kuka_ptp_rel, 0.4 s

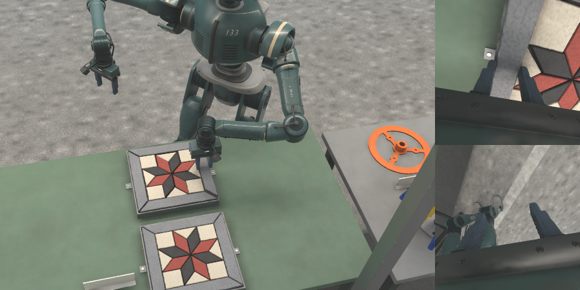R joints 102 86 -111 126 -94 82 -134, 331 -360 152, -1 1 -100, -10 -100 -1, 70. L joints 63 36 -82 105 -113 88 109, 420 127 60, 1 0 -100, 67 -75 0, 38. Torso joints 427. Base. Camera 1518 650 1584, -60 -26 -76, -46 89 6

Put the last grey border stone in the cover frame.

L: PTP_REL {A1 -0.64, A2 -0.19, A3 -0.36, A4 -0.60, A5 -0.70, A6 -0.75, A7 -0.27}
L: GRIP(25.4)
